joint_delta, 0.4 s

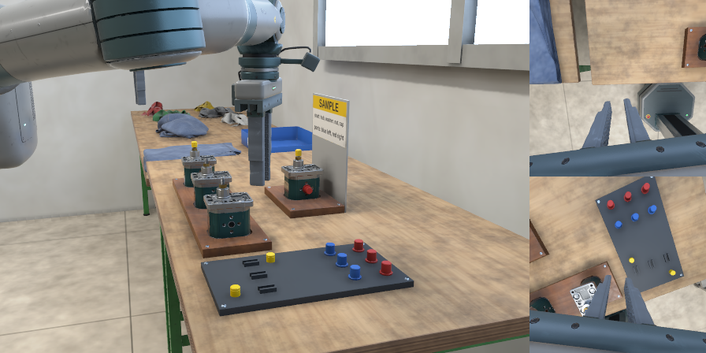R joints 100 55 -94 116 97 -91 -88, 533 -289 152, -1 0 -100, -52 -86 0, 27. L joints 107 91 -85 126 -77 107 -136, 369 503 214, 0 0 -100, 11 -99 0, 25. Torso joints 720. Base. Camera 310 -1114 368, 26 93 -25, 96 -27 -1

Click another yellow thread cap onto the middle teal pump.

R430550469486421558255500 L499500499500498499500500 T501 B500500500
